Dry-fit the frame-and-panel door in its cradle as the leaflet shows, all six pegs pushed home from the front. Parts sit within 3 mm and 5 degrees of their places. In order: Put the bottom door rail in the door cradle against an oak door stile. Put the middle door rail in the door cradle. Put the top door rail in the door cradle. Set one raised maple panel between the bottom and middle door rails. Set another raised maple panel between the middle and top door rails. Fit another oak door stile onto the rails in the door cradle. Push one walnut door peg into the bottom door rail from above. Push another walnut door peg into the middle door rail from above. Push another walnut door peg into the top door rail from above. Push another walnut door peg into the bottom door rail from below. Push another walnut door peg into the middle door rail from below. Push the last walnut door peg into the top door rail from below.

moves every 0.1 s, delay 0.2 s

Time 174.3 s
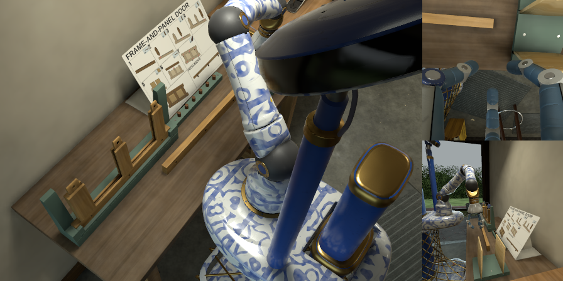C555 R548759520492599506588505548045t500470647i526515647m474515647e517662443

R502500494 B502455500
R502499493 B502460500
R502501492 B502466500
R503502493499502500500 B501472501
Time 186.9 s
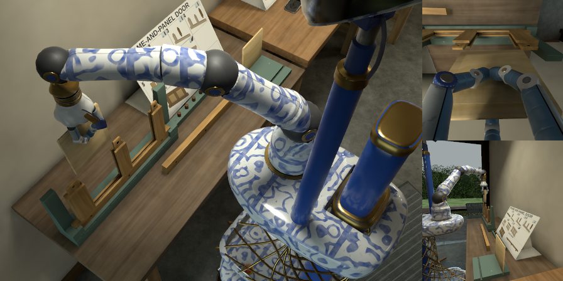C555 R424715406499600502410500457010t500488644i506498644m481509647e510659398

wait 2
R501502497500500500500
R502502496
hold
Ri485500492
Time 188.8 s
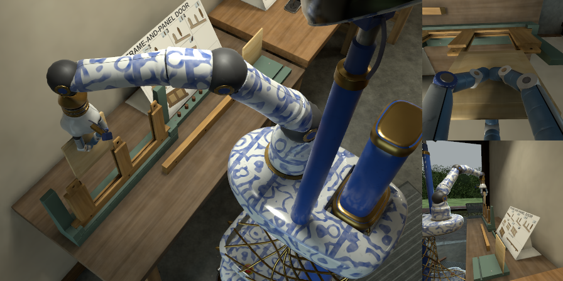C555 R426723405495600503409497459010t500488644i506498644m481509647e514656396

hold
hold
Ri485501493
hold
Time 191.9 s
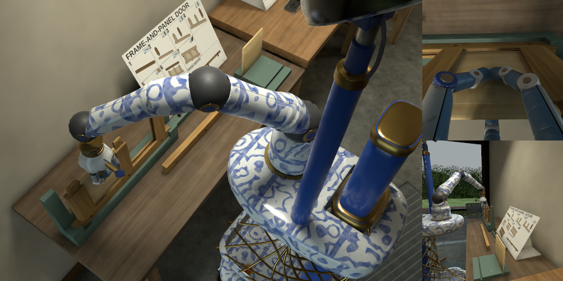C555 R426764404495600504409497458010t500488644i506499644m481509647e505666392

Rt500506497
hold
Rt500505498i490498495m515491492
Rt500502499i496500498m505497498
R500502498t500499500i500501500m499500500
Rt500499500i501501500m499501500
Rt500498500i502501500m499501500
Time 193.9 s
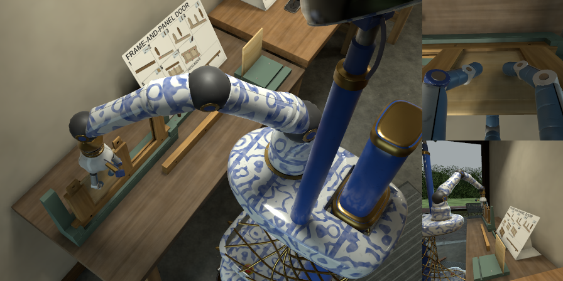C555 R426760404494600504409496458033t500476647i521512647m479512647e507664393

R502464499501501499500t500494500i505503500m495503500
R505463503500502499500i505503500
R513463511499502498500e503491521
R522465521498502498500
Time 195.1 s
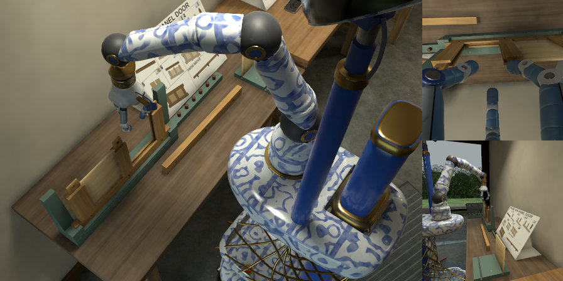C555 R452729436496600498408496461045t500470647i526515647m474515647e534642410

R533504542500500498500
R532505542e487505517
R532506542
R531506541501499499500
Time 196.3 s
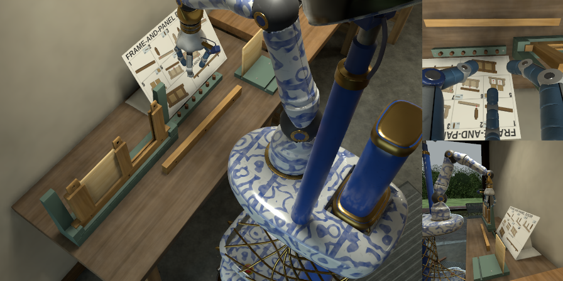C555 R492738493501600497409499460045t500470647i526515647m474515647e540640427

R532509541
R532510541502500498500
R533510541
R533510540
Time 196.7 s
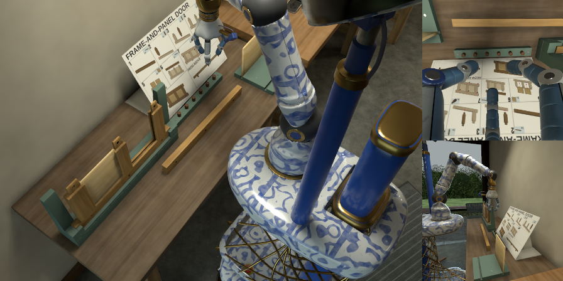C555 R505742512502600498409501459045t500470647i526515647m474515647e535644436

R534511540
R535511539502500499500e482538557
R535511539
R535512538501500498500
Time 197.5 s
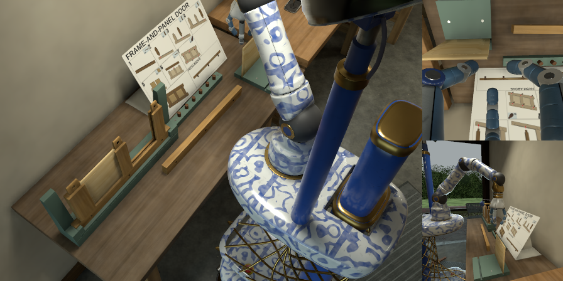C555 R534754547504600497409502458045t500470647i526515647m474515647e535659464

R524519516499500499500
R516518507499500500500
R508512500
R505507494
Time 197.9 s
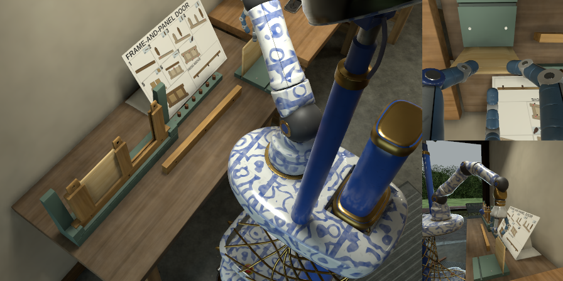C555 R544761557504600496410502457045t500470647i526515647m474515647e539667475

hold
hold
hold
hold
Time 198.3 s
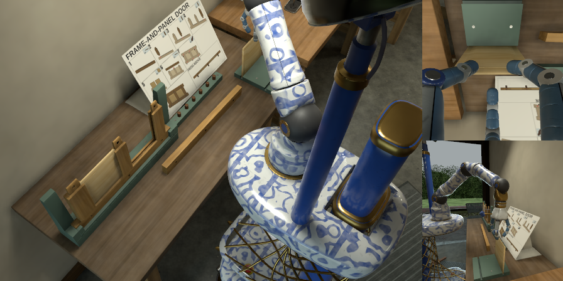C555 R544761558504600497410502457045t500470647i526515647m474515647e539668475

R504504490
hold
hold
hold
R505516488497501500500e495536525
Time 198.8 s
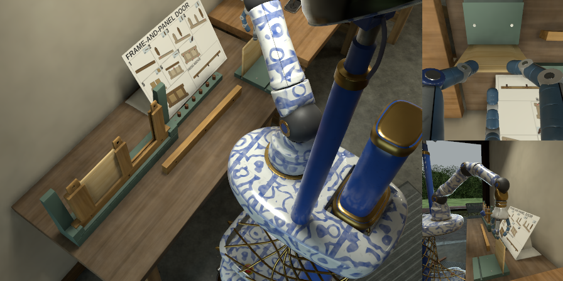C555 R544761558504600497410502457045t500470647i526515647m474515647e539668475

R504525488
R503530489
R505531489
R505531489
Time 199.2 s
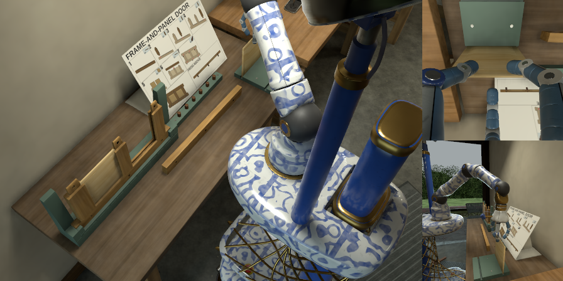C555 R544767558504600496410502456045t500470647i526515647m474515647e537671477

R505530491499501500500t500503500i497498500m503499500
R505528491t500506500i495497500m505498500
R505524490
R504515490t500506500i495497500m504497500
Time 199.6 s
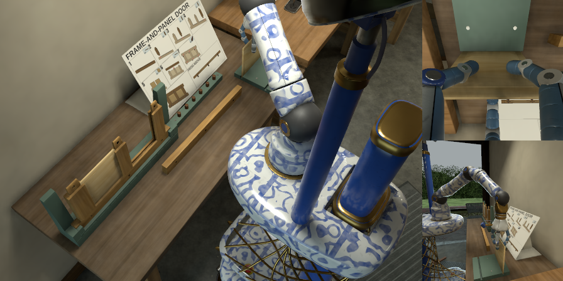C555 R544778558504600496410501456040t500472647i524514647m476514647e537675481

R504507491t500506500i495497500m504497500
Rt500506500i495497500m504497500
Rt500506500i495497500m505497500
R505504490499501500500t500506500i495497500m505497500
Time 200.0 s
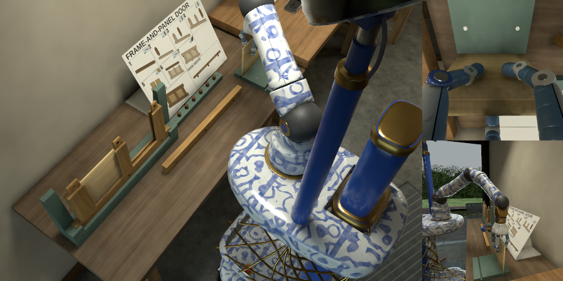C555 R544781558503600496410502456027t500480647i518510647m481511647e537677481

R506504489499501501500t500506500i495497500m501500500
R506504489500501502500t500506499i494497499
R506504490500501502500t500507499i498499499
R506504490t500507499
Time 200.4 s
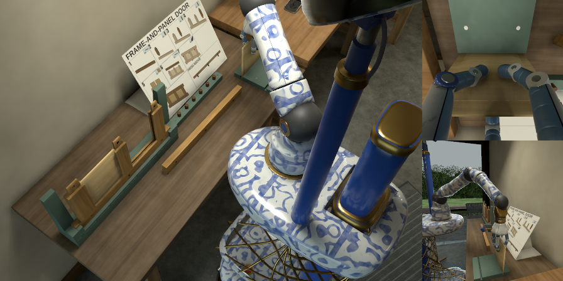C555 R544781558502600498410501456019t500486647i513507647m481511648e538675481

R505503491500501501500i501501500
Rt500506499
R504503491t500503498i498499499m505496498
Rt500508496i491495496m512492495
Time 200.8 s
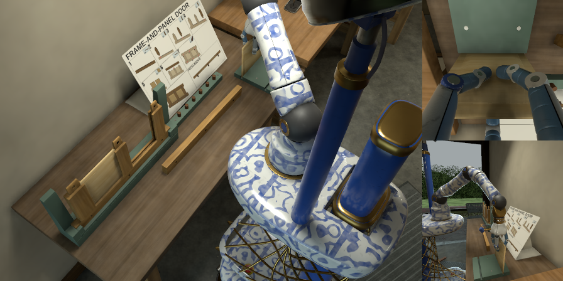C555 R544781558500600499410500456016t500490647i513507647m480513648e539674480

Rt500512493i486492492m518489491
Rt500513492i486492491m519488489
Rt500512493
Ri490495494
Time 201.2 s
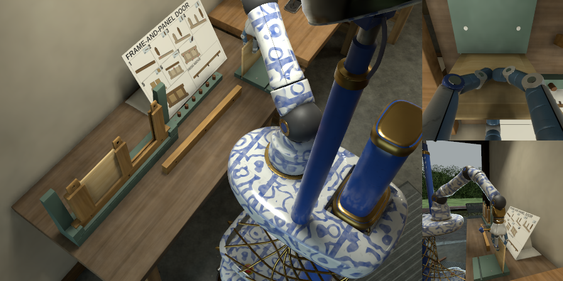C555 R544781558500600499410500456010t500492646i507503644m481513648e539674480

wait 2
R505503491
hold
R504502492
hold
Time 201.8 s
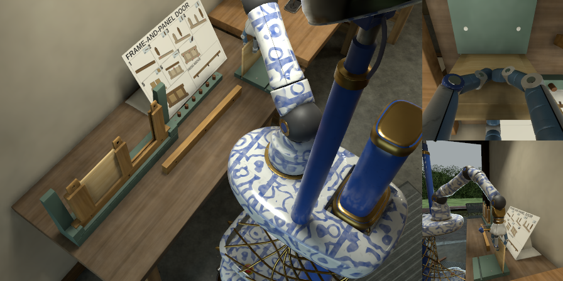C555 R545781557500600499410500456009t500493646i506503643m481513647e539674480

hold
R504494492
R504485491
R503479490
R500477488498501500500
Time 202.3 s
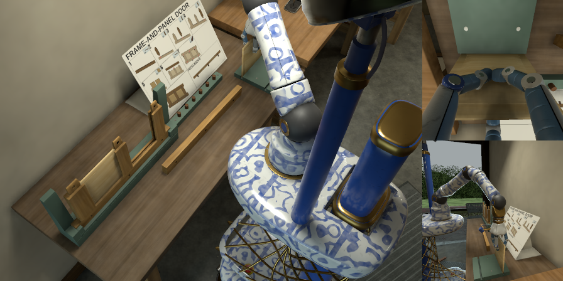C555 R545779558500600500410500456009t500493646i506503643m481513647e539672479

R495474483497501500500e492515507
R488469476497501499500e488510502
R480467468497501499500
R476467462
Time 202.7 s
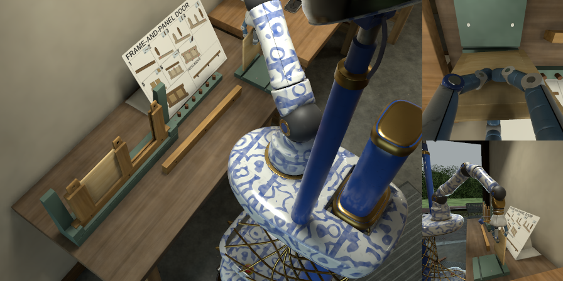C555 R542767555500600499410499456009t500493646i507502643m482513647e538665473

R473469459497501499500
R472471458
R471472457497501499500
R471473456497501500500
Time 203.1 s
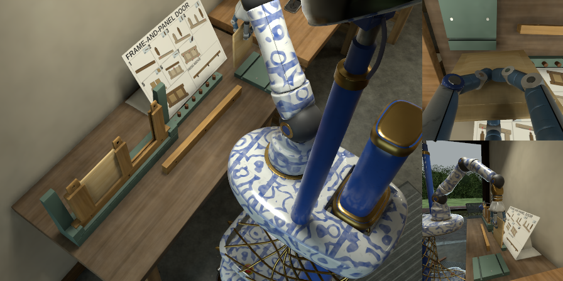C555 R531752543500600498410499456009t500493646i507502643m482513647e536654458

R470473456497500500500e485504495
R470472457497500500500
R469471458m517486491
R469471458498500499500
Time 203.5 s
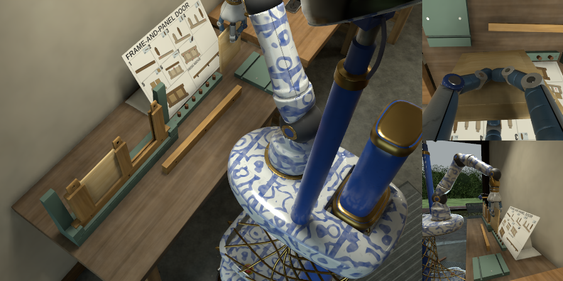C555 R518741526500600494410497457009t500493646i507502643m482513647e537646444

R469471457
R468472457498500500500
R468474455
R469475455499500500500
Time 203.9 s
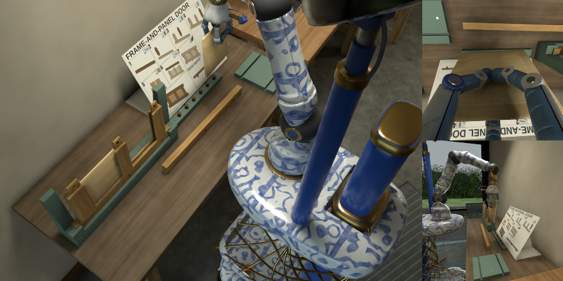C555 R505730509500600492410497456009t500493646i507502643m482513647e541641433

R468476454
R468478454
R467481453499500501500
R467482453
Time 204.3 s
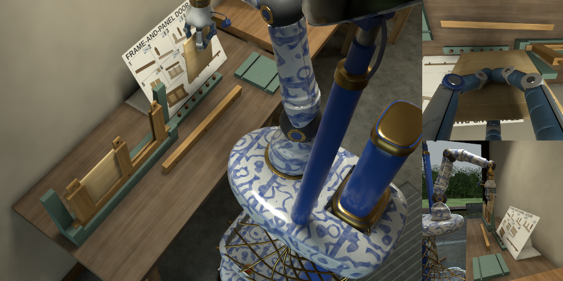C555 R494721494500600491410496456009t500493646i507502643m481513647e545639427

R467485452500500501500
R466487452501500500500e466510500
R466490452501500500500e462511499
R465493452502500501500
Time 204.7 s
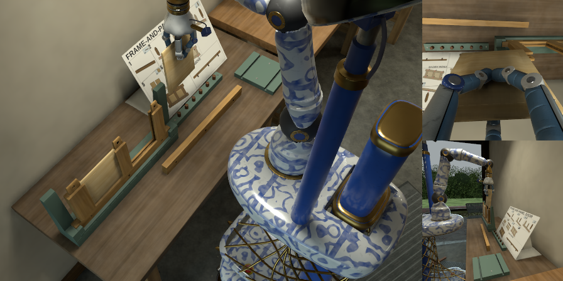C555 R478713473499600491411495455009t500493646i507502643m481513647e547638421

R465497453503500501500
R465500454503501501500
R467505456503501501500
R471509461504501501500
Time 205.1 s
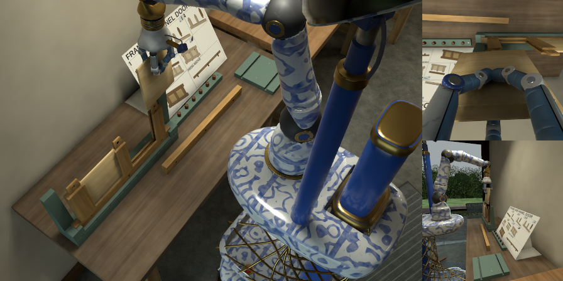C555 R463710455499600495411497455009t500493646i507502643m481513647e541639417

R479512471504501501500
R486513480504501502500
R494509489
R499503494
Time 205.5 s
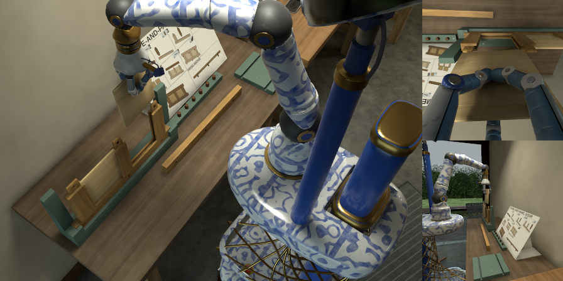C555 R452713443498600500410498456009t500493646i507502643m481513647e536641413

R501500496500500500500m517485490
hold
R501501497
R501504497501503502500
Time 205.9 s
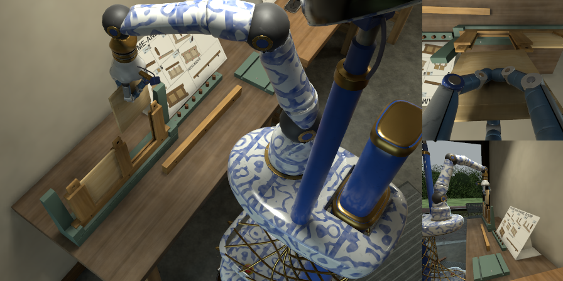C555 R451715440497600502410498456009t500493646i507502643m481513647e535641412

R501507496501505503500
R501507495501504502500
R500506496501503501500
R500507496
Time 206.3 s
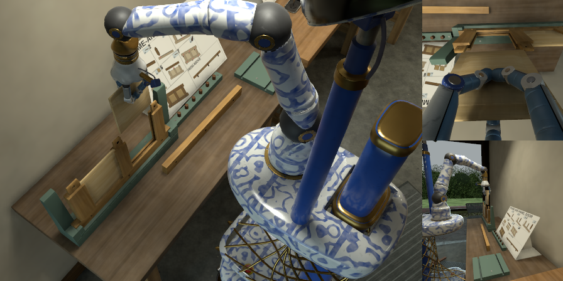C555 R451717440494600503408496460009t500493646i506502643m481513647e536641412

R501508496
R501511496
R501514497
R501515497
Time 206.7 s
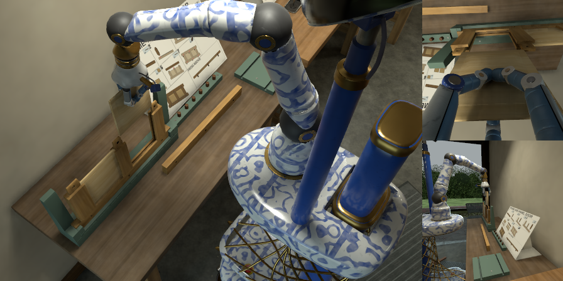C555 R451720440494600503408495461009t500493646i506502643m481513647e536641412

R501513497
R501508497
hold
hold
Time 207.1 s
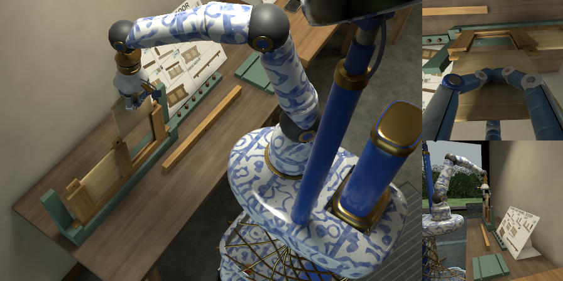C555 R451726440494600503408495461009t500493646i506502643m481513647e535642412

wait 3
R500501496
R500501495
hold
hold
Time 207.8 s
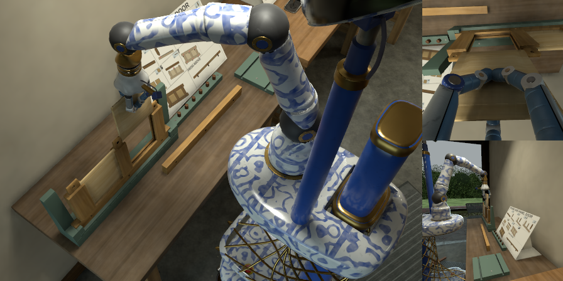C555 R451726440494600503408495461009t500493646i506502643m481512647e535642412

hold
R500502498501500501500
R500505498501499502500
R501507498500499501500
R501508497
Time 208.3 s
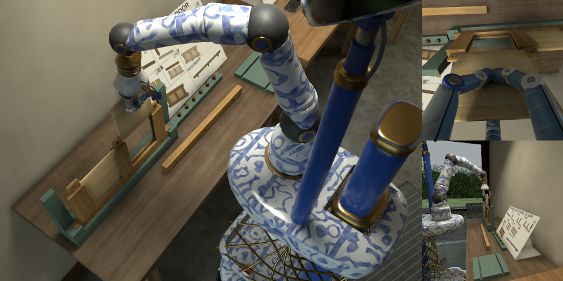C555 R450727440492600504408494461009t500493646i506502643m481512647e535641412

hold
R501502497
hold
hold
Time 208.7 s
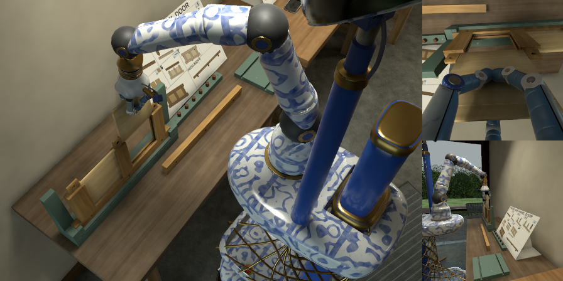C555 R450729440492600503408494460009t500493646i506502643m481512647e534642412

R501511496
R501523496e473512504
R500530497
R500532496
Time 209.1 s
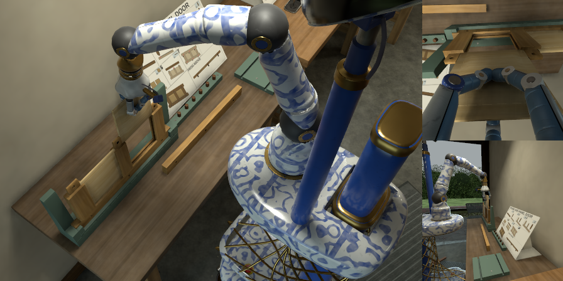C555 R450732440492600503408494460009t500493646i506502643m481512647e533642411

R501533497
R501533497
R501533497
R501532497
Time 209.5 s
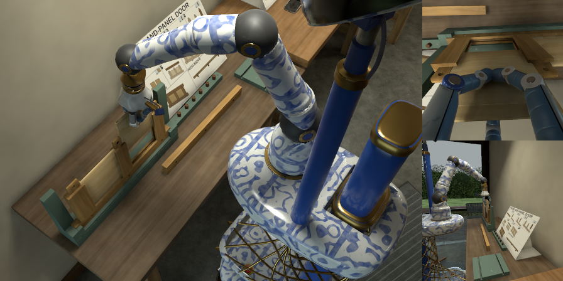C555 R450746440492600503408494460009t500493646i506502643m481512647e527645410

R501529497
R501524497
R501517497
R501512497
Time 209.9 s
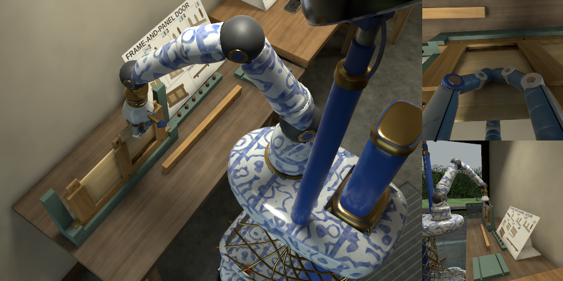C555 R450759440492600503408494461009t500493646i506502643m481512647e521649410

R500509497
R500508497
R500505497
hold
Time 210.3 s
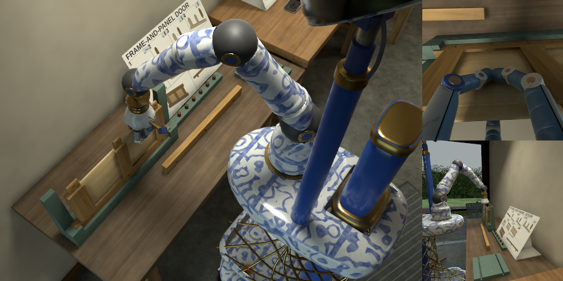C555 R450764440492600503408494460009t500493646i506502643m481512647e519650410

hold
Rt500508496i493497496m513489493
Rt500503499i497499499m505496498
Rt500499500i501500500m499500500
Rt500499500i501501500m499500500
Rt500498500i502501500m499501500
Rt500498500i502501500m499501500
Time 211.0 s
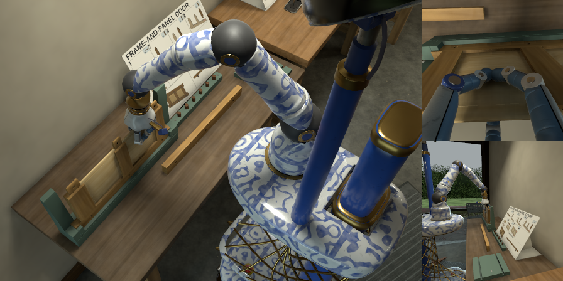C555 R450764440492600503408494460012t500491646i507502644m479513648e519650410

R501501498t500492499i505503500m496502499
Rt500485500i510507502m493503499
Rt500488500i510507502m495502499
Ri508506503m498500500
